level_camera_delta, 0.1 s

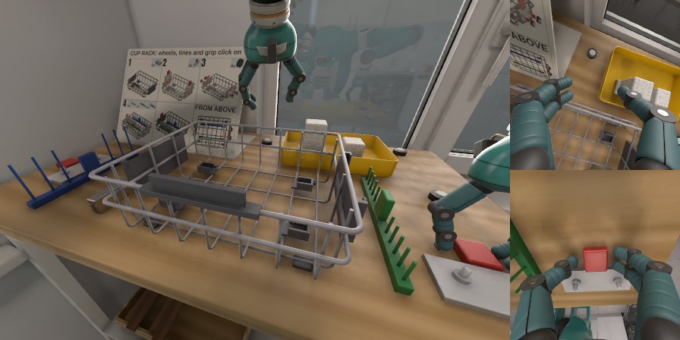R 296 214 164, -4 99 -12, 95 0 -32, 50, tips 0 -34 146, 12 34 146, -12 33 147. L 35 72 442, 8 87 49, 99 -10 0, 65, tips 0 42 145, 12 -40 146, -12 -40 146. Base. Head 16 30. Camera 232, 0 50 86, 100 0 0

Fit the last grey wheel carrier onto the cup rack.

R500503500500500501499t500500501i500498501m500500500 L436493496492484496501t500500500i500500500m500500500 B500500500
